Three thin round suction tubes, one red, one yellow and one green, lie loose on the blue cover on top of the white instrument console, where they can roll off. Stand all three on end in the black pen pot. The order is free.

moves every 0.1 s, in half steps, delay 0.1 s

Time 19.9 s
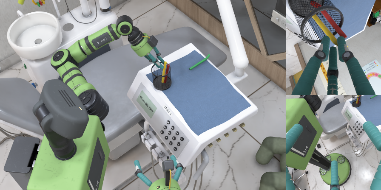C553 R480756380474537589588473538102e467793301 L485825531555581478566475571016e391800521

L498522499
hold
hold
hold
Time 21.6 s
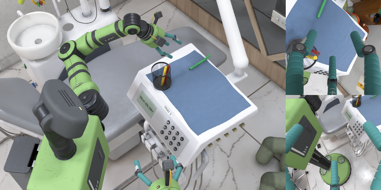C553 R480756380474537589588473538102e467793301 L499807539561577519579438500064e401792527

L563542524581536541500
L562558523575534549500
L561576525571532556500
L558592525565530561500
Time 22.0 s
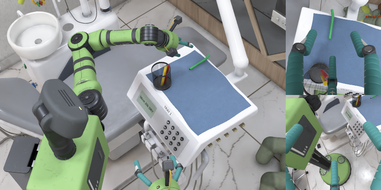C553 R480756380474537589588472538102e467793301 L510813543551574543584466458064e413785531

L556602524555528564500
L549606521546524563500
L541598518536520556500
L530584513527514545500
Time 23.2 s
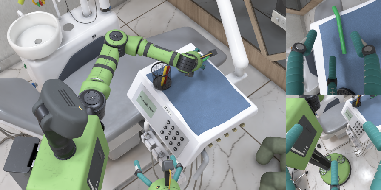C553 R480756380474537589588472538102e467793301 L524839549524570568570536438064e444786530

L476548520
L481548516
L489542509
L495534504
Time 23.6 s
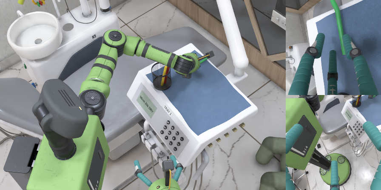C553 R480756380474537589588472538102e467793301 L520846552524570568570536438036e442786530

L497520501
hold
hold
L499500502500500500491
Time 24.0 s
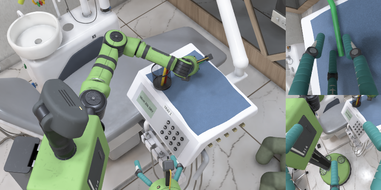C553 R480756380474537589588473538102e467793301 L520850552524570567570536438036e442787530

hold
L502502501
hold
L501502498500500500490
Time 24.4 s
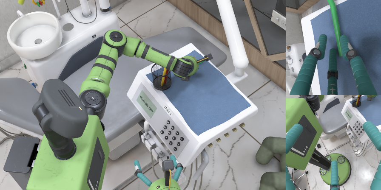C553 R480756380474537589588472538102e467793301 L520850552524570567570536438027e442787530

hold
hold
hold
L500500500500500500491
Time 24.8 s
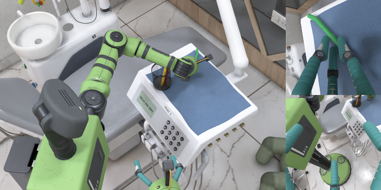C553 R480756380474537589588472538102e467793301 L520850552524570567570536438018e443787530

L500500500500500500491
L500496500500500500492
L500476500
L499454502
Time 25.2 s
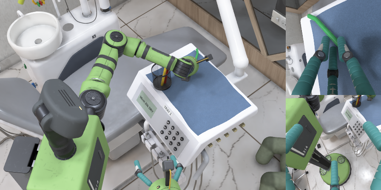C553 R480756380474537589588473538102e467793301 L520850552524570567570536438016e443787530

L499434502
L500430500
L500448500
L500472500
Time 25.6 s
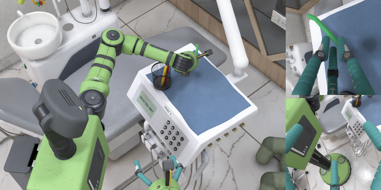C553 R480756380474537589588472538102e467793301 L520840552524570567570535438016e440785530

hold
hold
hold
hold
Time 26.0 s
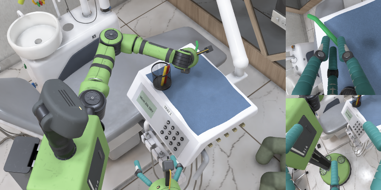C553 R480756380474537589588473538102e467793301 L520838552524570567570536438016e440785530

L490480493492494483500e469498506
L479458488482488463500e438494509
L465432483468482444500e402492508
L457416478456476436500e384496503
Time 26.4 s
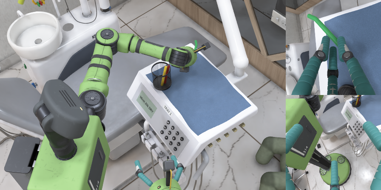C553 R481756380474537589589473538102e467793301 L517832551532571563578518440016e431784531

L451408476446472434500
L450404473438470435500
L452406472430468440500
L453408473424466448500
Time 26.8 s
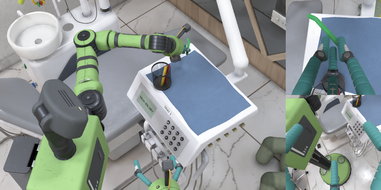C553 R480756380474537589588472538102e467793301 L510819547548574548585476453016e417784531

L453414473418464456500
L450422473416464464500e460532487
L450432473414462473500e477528491
L452442472413460482500e489522495
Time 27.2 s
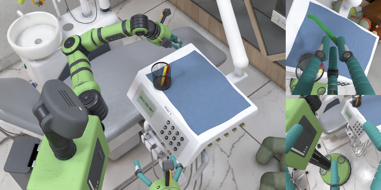C553 R480756380474537589588472538102e467793301 L501804542560578520580440497016e404790528

L452456472412458493500
L452470472413458503500
L455486474418460510500
L458500476427462515500
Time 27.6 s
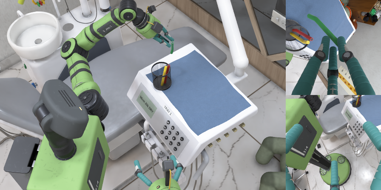C553 R480756380474537589588472538102e467793301 L493798538559581495574449544016e403791528

L463512480440468517500e494498498
L471518482453474519500e498502499
L481516489471482514500
L492508494
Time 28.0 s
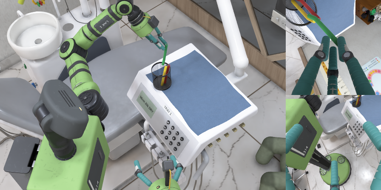C553 R480756380474537589588472538102e467793301 L487800535553582480568473568016e402791527

hold
hold
hold
L497536501501504498500
L496572499502508497500
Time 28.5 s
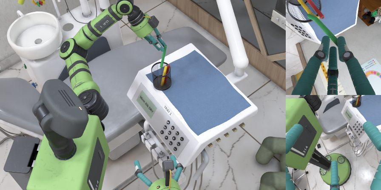C553 R480756380474537589588472538102e467793301 L487800535552583479568475569016e401791527

L492602502501508496500e459536479
L490608500e460540477
L490600500e466536479
L491584499e475528483
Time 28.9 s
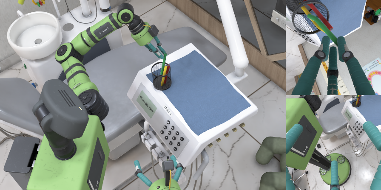C553 R480756380474537589588472538102e467793301 L486814535553582478570474567016e396796525

L494562498
L496542499502500501510
L496524499
L497512501
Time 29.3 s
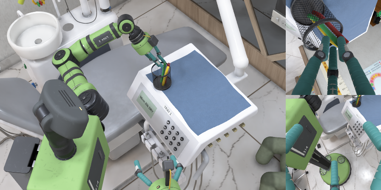C553 R480756380474537589588473538102e467793301 L485826535553582477570473567017e393799522

hold
L500502500
hold
hold
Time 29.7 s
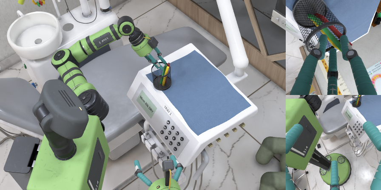C553 R480756380474537589588472538102e467793301 L484827535553582478570473566026e392799522

L493470503
L483440508
L463410516e494480501
L444402522500500500540e491482499
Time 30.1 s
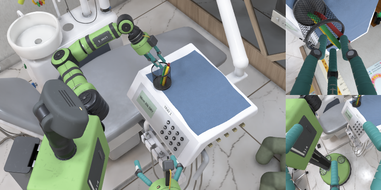C553 R480756380474537589588473538102e467793301 L484824535552582478570473566026e392798522

L425414528500500500540e481488492
L414434533500500500540e475488487
L417454533498500499540e474496485
L429468529498500499539
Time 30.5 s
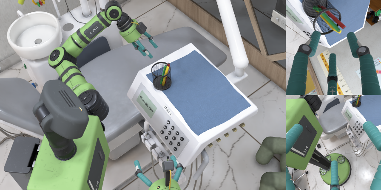C553 R480756380474537589588473538102e467793301 L473809540553582478570473567063e389796521

L453482519
L476492510
hold
hold
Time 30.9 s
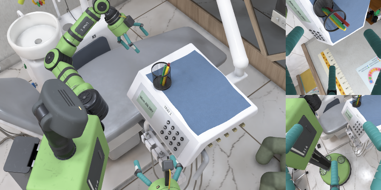C553 R480756380474537589588472538102e467793301 L463805544553582478569473567102e386795520

hold
hold
hold
hold
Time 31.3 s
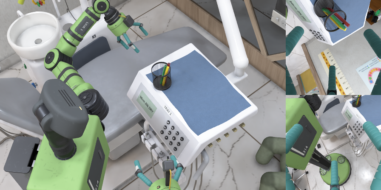C553 R480756380474537589588473538102e467793301 L463805544553582478569473567102e386795520

hold
hold
hold
hold
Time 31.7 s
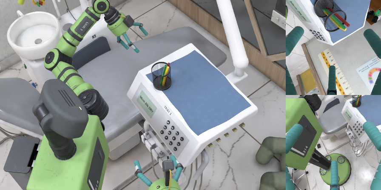C553 R480756380474537589588473538102e467793301 L463805544553582478569473567102e386795520

done
